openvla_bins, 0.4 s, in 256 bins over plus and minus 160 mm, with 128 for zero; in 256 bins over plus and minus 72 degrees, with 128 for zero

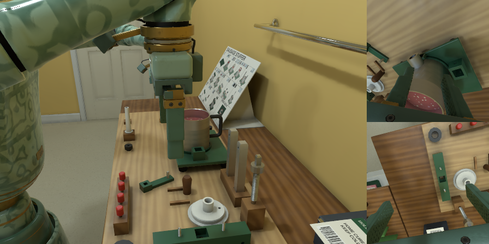R -20 13 431, 1 92 40, -15 -39 91, 110. L -47 -57 946, 12 99 7, 58 -13 81, 42. Base. Camera 485, -1 -92 -39

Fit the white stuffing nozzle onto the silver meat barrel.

128 128 128 128 128 128 255 81 129 166 109 184 135 98 128 128 128
